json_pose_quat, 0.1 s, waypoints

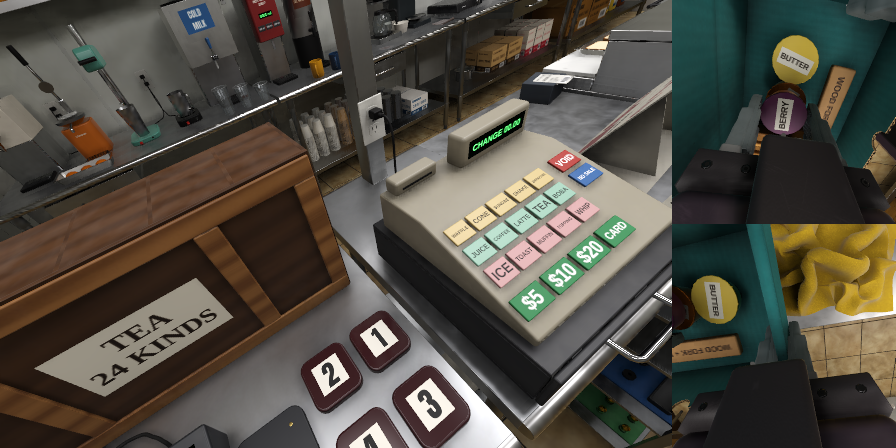R 361 -292 120, 20 0 -98, 0 -100 0, 13. L 415 -171 135, 4 -13 -99, -100 0 -5, 50. Base. Camera 544 1722 579, 71 -25 -66, -50 -83 -22
{"right": {"position": [0.361, -0.292, 0.120], "rotation": [0.001, -0.995, 0.000, -0.101], "gripper": 0.013}, "left": {"position": [0.415, -0.171, 0.135], "rotation": [0.032, 0.704, -0.707, 0.063], "gripper": 0.050}, "base": [0.000, 0.000, 0.000]}

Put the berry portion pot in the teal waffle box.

{"right": {"position": [0.361, -0.291, 0.121], "gripper": 0.007}, "left": {"position": [0.414, -0.171, 0.132], "rotation": [0.032, 0.701, -0.710, 0.065], "gripper": 0.048}}
